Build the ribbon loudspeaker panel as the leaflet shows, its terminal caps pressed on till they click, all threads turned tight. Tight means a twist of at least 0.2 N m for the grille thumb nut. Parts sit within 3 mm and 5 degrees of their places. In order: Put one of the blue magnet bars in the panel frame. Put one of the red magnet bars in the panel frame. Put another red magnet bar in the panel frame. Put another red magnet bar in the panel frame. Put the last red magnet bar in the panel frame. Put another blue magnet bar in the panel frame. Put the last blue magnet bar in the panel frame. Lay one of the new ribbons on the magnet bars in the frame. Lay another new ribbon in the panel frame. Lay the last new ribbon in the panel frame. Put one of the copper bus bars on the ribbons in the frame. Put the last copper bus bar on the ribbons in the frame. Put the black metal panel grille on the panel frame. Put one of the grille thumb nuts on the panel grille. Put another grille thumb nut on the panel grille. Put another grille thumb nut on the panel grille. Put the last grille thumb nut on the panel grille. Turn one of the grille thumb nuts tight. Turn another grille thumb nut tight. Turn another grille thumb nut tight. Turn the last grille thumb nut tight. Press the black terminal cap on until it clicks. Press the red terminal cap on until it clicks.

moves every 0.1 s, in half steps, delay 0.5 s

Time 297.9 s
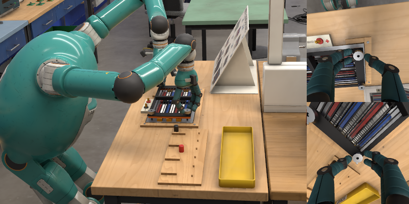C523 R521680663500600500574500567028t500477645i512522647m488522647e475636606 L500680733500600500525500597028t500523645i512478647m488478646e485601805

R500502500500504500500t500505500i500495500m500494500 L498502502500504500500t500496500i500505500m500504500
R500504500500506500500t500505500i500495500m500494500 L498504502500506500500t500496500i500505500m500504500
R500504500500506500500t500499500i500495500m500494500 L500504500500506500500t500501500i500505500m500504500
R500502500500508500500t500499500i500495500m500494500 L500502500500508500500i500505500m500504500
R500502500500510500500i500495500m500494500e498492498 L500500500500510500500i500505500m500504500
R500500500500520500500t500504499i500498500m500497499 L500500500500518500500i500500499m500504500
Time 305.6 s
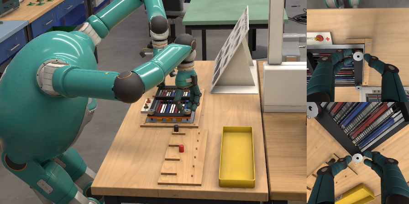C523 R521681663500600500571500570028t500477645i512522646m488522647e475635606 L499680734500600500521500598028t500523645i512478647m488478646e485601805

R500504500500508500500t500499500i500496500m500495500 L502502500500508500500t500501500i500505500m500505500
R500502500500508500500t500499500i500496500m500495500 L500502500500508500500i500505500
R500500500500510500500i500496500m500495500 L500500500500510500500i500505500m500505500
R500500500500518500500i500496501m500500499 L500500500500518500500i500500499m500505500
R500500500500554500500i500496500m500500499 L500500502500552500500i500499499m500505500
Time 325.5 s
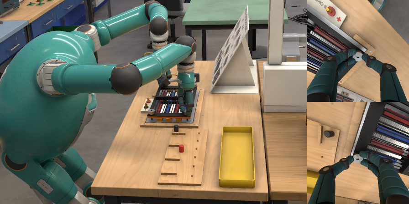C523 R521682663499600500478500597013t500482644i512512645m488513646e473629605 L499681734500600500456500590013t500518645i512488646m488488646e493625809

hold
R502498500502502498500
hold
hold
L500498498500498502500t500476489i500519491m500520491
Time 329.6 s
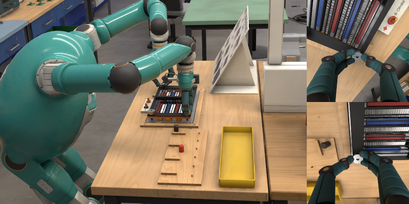C523 R521682663500600500512500599013t500482644i512511645m488513646e473628605 L499681734500600500402500479013t500516644i512486646m488486646e492619809

L502498500498520500500
L502498500498534500500
L502498500500526500500
hold
hold
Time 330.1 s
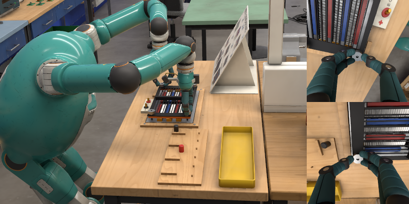C523 R521682663500600500512500599013t500482644i512511645m488513646e473628605 L499681734500600500400500497013t500516644i512486646m488486646e492620808

L502498500500518500500
L502498500500534500500
L502498500500526500500e500496498
hold
hold
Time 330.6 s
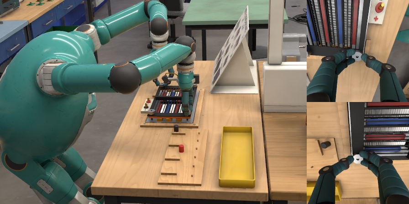C523 R521682663500600500512500599013t500482644i512511645m488513646e473628605 L499681734500600500401500512013t500516644i512486646m488486646e492621809

hold
R502498502498500500500t500516493i500488495m500486494 Lt500483493i500513495m500512495
R502498502498498500500t500501500i500499500m500499500 L502498498500500500500t500501500i500501500m500501500
R502498500500496500500t500499500i500501500m500501500 L502498498500496500500t500501500i500499500m500499500
R502498500t500498500i500503500m500503500 L502500498498496500500t500502500i500498500m500497500
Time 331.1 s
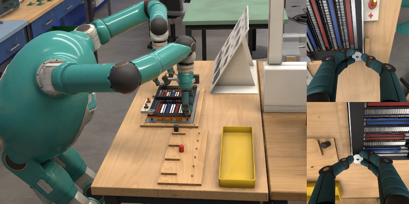C523 R521682663500600500512500599013t500482644i512511645m488513646e473627605 L499681734500600500404500527013t500516644i512486646m488487646e492621809

R502500500500496500500t500497500i500504500m500503500 L500500498498496500500t500502500i500496500m500496500
R502496500500496500500m500503500 L500498500500496500500t500502500m500496500
R502482500500496500500i500502500 L500482500t500502499i500497500
R496464501500494500500t500501499i500501499 L506464499500496500500i500498500m500497500
R478452502500470500500t500502500i500502500m500502500 L530450496500474500500t500501500i500498500m500497500
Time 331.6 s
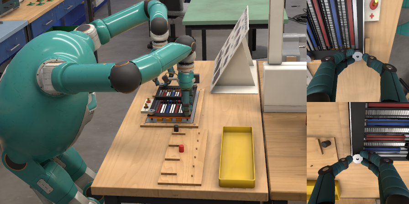C523 R521682663500600500510500600018t500480645i512513646m488515647e473627605 L499681734500600500403500525018t500519645i512484646m488485646e492621808

R460452506500440500500t500501500i500505500m500504500 L557450490500450500500t500501501i500498500m500497500
R448468506500420500500t500499501i500505501 L581466488500430500500t500501501i500498500e508484470
R442488508500410500500e482492483 L597488484502416500500e513490463
R442500508500408500500 L599498486502414498500e516496458
R440500508500408500500t500499500i500501500 L589500486502422498500e514496458
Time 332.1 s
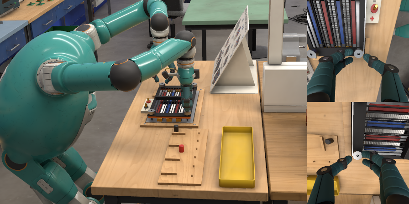C523 R520676663500600500503500600023t500478645i512517646m488518647e473626606 L501676734500600500402500520025t500522644i512480646m488480646e492619809

R440502508498408502500 L565506491500444498500e512500467
R442498508500408502500 L540510494500468498500e509508482
R443500510500412502500 L516508499500486498500e505506493
R449502508500420500500 L504502499
R464506505500442500500
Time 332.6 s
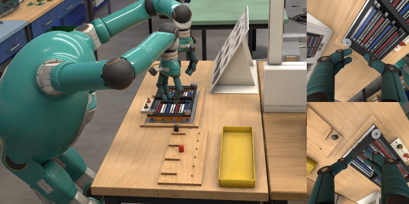C523 R506671666501600500432500573028t500477645i512522647m488522647e468623602 L524670730499600500412499452028t500523645i512478646m488478646e494616800

R478508502500464502500
R490506502500482502500
hold
hold
hold
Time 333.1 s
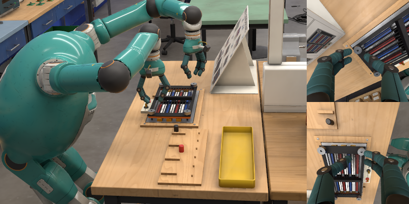C523 R491671668501600500400501503029t500477645i512522646m488522647e465624599 L531671728500600500425500434028t500523645i512478646m488478646e496617795

hold
R500512500 L500512500
R500524500 L500526502
R500534500 L498536502
R502536500 L498538502
R500530500 L500530500
R500520500 L500522500
